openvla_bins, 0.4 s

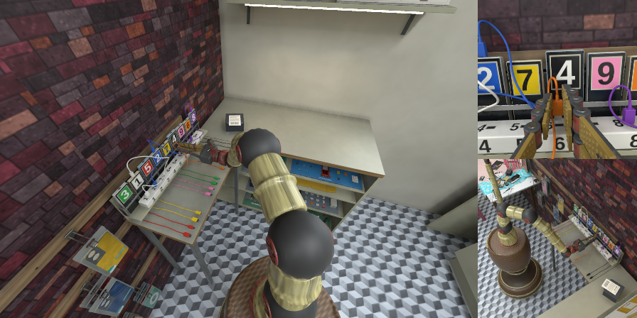R -288 -57 939, -95 -22 22, 31 -68 66, 15. Base. Camera 763, 0 -70 -72

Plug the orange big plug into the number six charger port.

129 135 135 129 128 128 1 128 128 128
